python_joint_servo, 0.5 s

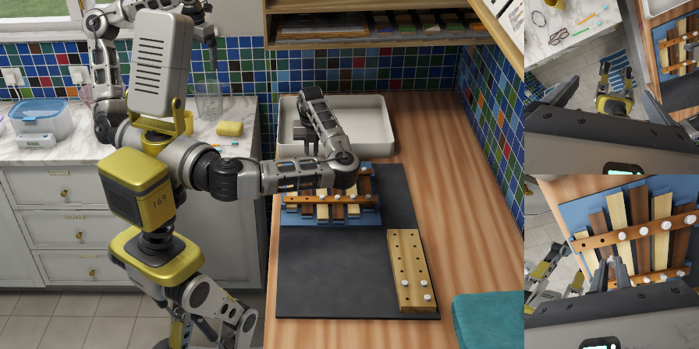R joints 83 46 -73 102 -92 103 20, 447 -207 130, 0 -1 -100, 57 -82 0, 14. L joints 156 26 -111 88 147 -105 58, 322 112 427, 0 0 -100, 0 -100 0, 110. Torso joints 403. Base. Camera -727 -1005 1132, 61 52 -60, 62 -78 -6
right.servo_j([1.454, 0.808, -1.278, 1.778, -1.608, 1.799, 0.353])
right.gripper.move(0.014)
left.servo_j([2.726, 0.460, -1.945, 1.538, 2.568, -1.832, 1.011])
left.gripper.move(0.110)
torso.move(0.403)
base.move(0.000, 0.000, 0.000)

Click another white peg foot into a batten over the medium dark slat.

right.servo_j([1.406, 0.727, -1.303, 1.736, -1.669, 1.748, 0.378])
right.gripper.move(0.000)
left.servo_j([2.725, 0.461, -1.946, 1.541, 2.568, -1.829, 1.012])
torso.move(0.404)
